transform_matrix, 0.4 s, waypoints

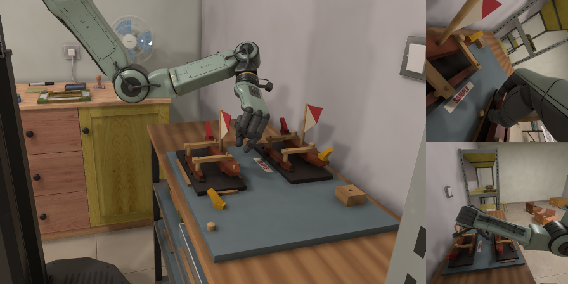R 593 -199 931, -34 -14 -93, 18 -98 8, 14, tips 19 33 149, 20 79 150, 8 53 90, -13 48 79. Camera 337 -1093 1293, 17 92 -36, 98 -17 3
matrix: 0.923 0.184 -0.338 0.593 0.144 -0.980 -0.139 -0.199 -0.357 0.079 -0.931 0.931; gripper: 0.014; thumb: 0.019 0.033 0.149; index: 0.020 0.079 0.150; middle: 0.008 0.053 0.090; ring: -0.013 0.048 0.079

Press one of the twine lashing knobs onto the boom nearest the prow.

matrix: 0.942 0.056 -0.331 0.586 0.025 -0.995 -0.098 -0.195 -0.335 0.084 -0.938 0.902; thumb: 0.020 0.033 0.149; index: 0.021 0.079 0.150; ring: -0.013 0.049 0.080
